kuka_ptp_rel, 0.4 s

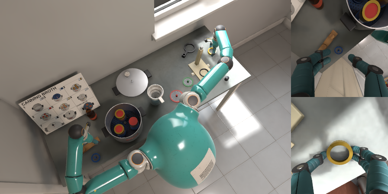R joints 143 126 -132 55 104 -81 9, 249 -790 18, -1 -1 -100, 57 -82 0, 62, tips 0 -40 145, 12 39 147, -12 38 147. L joints 118 104 -54 120 -60 108 -103, 379 327 221, 1 0 -100, -90 -43 -1, 43, tips 0 31 145, 12 -30 146, -12 -30 146. Torso joints 350. Base. Camera -75 261 1424, 30 -27 -92, -75 -66 -5

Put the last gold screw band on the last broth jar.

R: GRIP(43.5)
R: SET_thumb({thumb_x 0.0, thumb_y 16.0, thumb_z -2.7})
R: SET_index({index_x 0.0, index_y -11.4, index_z -1.9})
R: SET_middle({middle_x 0.0, middle_y -10.7, middle_z -1.9})
L: GRIP(43.7)
